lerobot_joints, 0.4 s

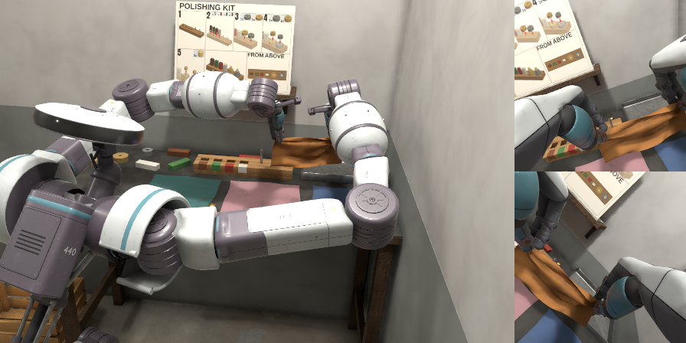R joints -31 113 96 96 86 -62 1, 865 -402 1006, 28 -9 -96, 87 46 21, 0, tips 21 48 155, 30 66 155, 6 65 155. L joints 149 2 -82 90 56 -107 110, 788 -229 1006, 28 -10 -95, -87 -46 -21, 0, tips 22 -48 154, 30 -65 155, 6 -65 152. Torso joints 169. Base. Camera -622 -787 1582, 83 37 -43, 42 -91 3
{"right_j1.pos": -31.1, "right_j2.pos": 113.5, "right_j3.pos": 96.0, "right_j4.pos": 95.5, "right_j5.pos": 85.7, "right_j6.pos": -62.1, "right_j7.pos": 1.4, "right_grip.pos": 0, "right_thumb_x.pos": 20.6, "right_thumb_y.pos": 47.7, "right_thumb_z.pos": 154.6, "right_index_x.pos": 30.1, "right_index_y.pos": 66.0, "right_index_z.pos": 155.2, "right_middle_x.pos": 5.7, "right_middle_y.pos": 64.6, "right_middle_z.pos": 155.0, "left_j1.pos": 149.1, "left_j2.pos": 2.2, "left_j3.pos": -82.1, "left_j4.pos": 90.2, "left_j5.pos": 56.2, "left_j6.pos": -106.7, "left_j7.pos": 109.5, "left_grip.pos": 0, "left_thumb_x.pos": 21.6, "left_thumb_y.pos": -48.3, "left_thumb_z.pos": 153.6, "left_index_x.pos": 30.3, "left_index_y.pos": -65.1, "left_index_z.pos": 155.1, "left_middle_x.pos": 5.5, "left_middle_y.pos": -65.0, "left_middle_z.pos": 152.4, "t1.pos": 168.8, "forward.pos": 0.0, "left.pos": 0.0, "turn_left.pos": 0.0}

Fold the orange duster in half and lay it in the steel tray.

{"right_j1.pos": -31.1, "right_j2.pos": 113.4, "right_j3.pos": 95.9, "right_j4.pos": 95.8, "right_j5.pos": 85.3, "right_j6.pos": -62.0, "right_j7.pos": 1.5, "right_grip.pos": 0, "right_thumb_x.pos": 24.2, "right_thumb_y.pos": 75.0, "right_thumb_z.pos": 144.9, "right_index_x.pos": 29.0, "right_index_y.pos": 50.4, "right_index_z.pos": 148.7, "right_middle_x.pos": 6.3, "right_middle_y.pos": 56.9, "right_middle_z.pos": 151.4, "left_j1.pos": 149.1, "left_j2.pos": 2.2, "left_j3.pos": -82.1, "left_j4.pos": 90.2, "left_j5.pos": 56.2, "left_j6.pos": -106.7, "left_j7.pos": 109.5, "left_grip.pos": 0, "left_thumb_x.pos": 23.6, "left_thumb_y.pos": -70.9, "left_thumb_z.pos": 144.5, "left_index_x.pos": 28.9, "left_index_y.pos": -49.5, "left_index_z.pos": 148.1, "left_middle_x.pos": 5.9, "left_middle_y.pos": -61.9, "left_middle_z.pos": 150.9, "t1.pos": 168.8, "forward.pos": -80.4, "left.pos": -27.9, "turn_left.pos": 12.5}
